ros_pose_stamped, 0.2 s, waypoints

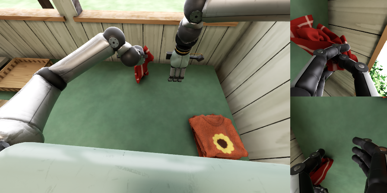R 549 -110 231, 14 0 -99, -99 0 -14, 60, tips 0 -40 145, 23 38 146, 0 38 146, -23 38 147. L 669 76 236, 81 -7 -58, 58 0 81, 0, tips 0 -3 141, 23 13 139, 0 -17 150, -23 7 142. Base. Head 5 57. Camera 126 5 652, 54 4 -84, 8 -100 0
right_pose: {position: {x: 0.5489, y: -0.1100, z: 0.2310}, orientation: {x: -0.706, y: 0.704, z: -0.051, w: 0.048}}
right_gripper: {position: 0.0603}
right_thumb: {thumb_x: 0.0000, thumb_y: -0.0401, thumb_z: 0.1448}
right_index: {index_x: 0.0230, index_y: 0.0382, index_z: 0.1463}
right_middle: {middle_x: 0.0000, middle_y: 0.0379, middle_z: 0.1463}
right_ring: {ring_x: -0.0230, ring_y: 0.0383, ring_z: 0.1467}
left_pose: {position: {x: 0.6687, y: 0.0757, z: 0.2362}, orientation: {x: 0.641, y: 0.616, z: 0.303, w: 0.344}}
left_gripper: {position: 0.0000}
left_thumb: {thumb_x: 0.0000, thumb_y: -0.0034, thumb_z: 0.1410}
left_index: {index_x: 0.0230, index_y: 0.0132, index_z: 0.1391}
left_middle: {middle_x: 0.0000, middle_y: -0.0175, middle_z: 0.1503}
left_ring: {ring_x: -0.0230, ring_y: 0.0066, ring_z: 0.1416}
base: {forward: 0.0000, left: 0.0000, turn_left: 0.000}
head: {pan: 0.079, tilt: 1.000}

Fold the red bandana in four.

right_pose: {position: {x: 0.5487, y: -0.1096, z: 0.2309}, orientation: {x: -0.706, y: 0.704, z: -0.051, w: 0.048}}
right_gripper: {position: 0.0607}
right_thumb: {thumb_x: 0.0000, thumb_y: -0.0404, thumb_z: 0.1446}
right_index: {index_x: 0.0230, index_y: 0.0389, index_z: 0.1462}
right_middle: {middle_x: 0.0000, middle_y: 0.0385, middle_z: 0.1462}
right_ring: {ring_x: -0.0230, ring_y: 0.0380, ring_z: 0.1463}
left_pose: {position: {x: 0.6672, y: 0.0718, z: 0.2534}, orientation: {x: 0.660, y: 0.610, z: 0.275, w: 0.342}}
left_thumb: {thumb_x: 0.0000, thumb_y: -0.0213, thumb_z: 0.1282}
left_index: {index_x: 0.0230, index_y: 0.0138, index_z: 0.1391}
left_middle: {middle_x: 0.0000, middle_y: 0.0093, middle_z: 0.1392}
left_ring: {ring_x: -0.0230, ring_y: 0.0103, ring_z: 0.1392}
base: {forward: -0.0001, left: 0.0000, turn_left: 0.000}
head: {pan: 0.078, tilt: 0.998}
